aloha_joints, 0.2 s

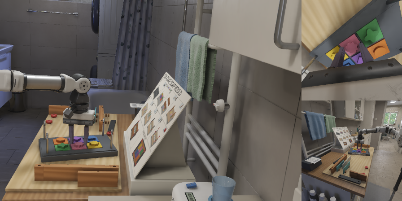R joints 79 100 -93 109 -81 84 -52, 675 -194 62, 0 1 -100, -99 16 0, 42. Torso joints 616. Camera 760 -1424 552, 14 96 -25, 99 -13 7
[1.372, 1.747, -1.623, 1.895, -1.411, 1.460, -0.906, 0.39, 0.616]

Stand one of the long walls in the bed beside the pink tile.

[1.388, 1.772, -1.596, 1.872, -1.377, 1.482, -0.873, 0.39, 0.616]
